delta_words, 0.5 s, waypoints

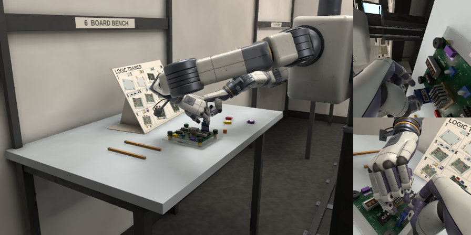R 113 360 1270, -28 93 -25, -95 -24 18, 0, tips 21 44 80, 17 47 124, 6 44 74, -10 40 66, -23 39 60. L 101 363 1245, 40 74 55, -83 4 55, 14, tips 15 -27 124, 15 -68 126, 7 -44 74, -10 -40 66, -22 -39 59. Base. Camera 433, 0 27 96, 100 0 0

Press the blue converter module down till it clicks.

R up 8 tipaway 0t500500500i499502501m500500501r500500501l500500500 L right 1 down 1 open 1t500500500i500500500m500500500r500501500l500500500
